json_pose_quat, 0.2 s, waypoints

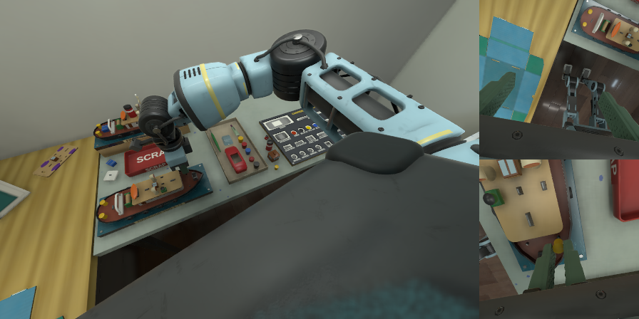R 505 -37 75, 0 0 -100, 99 -14 0, 13. L 399 297 402, 0 0 -100, 0 -100 0, 110. Base. Head -32 54. Camera 168 -39 517, 49 -31 -81, -54 -84 0
{"right": {"position": [0.505, -0.037, 0.075], "rotation": [0.001, -0.756, -0.654, 0.002], "gripper": 0.013}, "left": {"position": [0.399, 0.297, 0.402], "rotation": [0.000, 1.000, 0.000, 0.001], "gripper": 0.110}, "base": [0.000, 0.000, 0.000], "head": [-0.566, 0.950]}

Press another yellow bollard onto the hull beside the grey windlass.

{"right": {"position": [0.505, -0.037, 0.074], "rotation": [0.000, -0.756, -0.654, 0.001], "gripper": 0.009}}
